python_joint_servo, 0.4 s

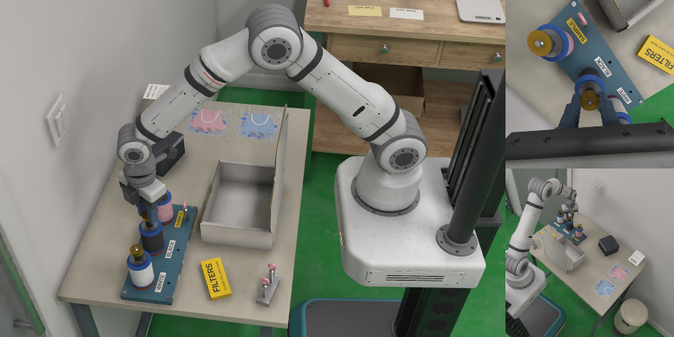R joints -7 40 96 0 45 136, 626 73 140, 0 0 -100, -77 63 0, 27. Torso joints 596. Base. Camera 361 985 1182, 1 -72 -70, -100 -2 0
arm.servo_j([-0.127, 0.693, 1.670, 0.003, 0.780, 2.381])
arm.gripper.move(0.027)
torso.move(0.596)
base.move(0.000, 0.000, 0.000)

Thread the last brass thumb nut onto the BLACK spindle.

arm.servo_j([-0.127, 0.694, 1.671, 0.002, 0.777, 2.841])
arm.gripper.move(0.017)
